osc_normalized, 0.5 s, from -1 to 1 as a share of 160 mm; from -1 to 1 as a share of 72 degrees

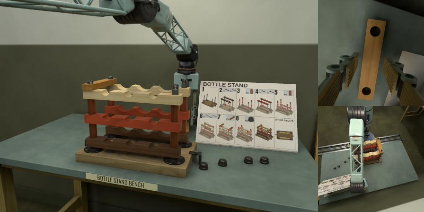R 1100 -226 61, -1 0 -100, 16 -99 0, 55. Base. Camera -90 -447 412, 93 28 -23, 29 -96 0

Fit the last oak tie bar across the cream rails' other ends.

[-0.004, 0.000, -0.049, 0.000, 0.000, 0.000, 0.37, 0.000, 0.000, 0.000]
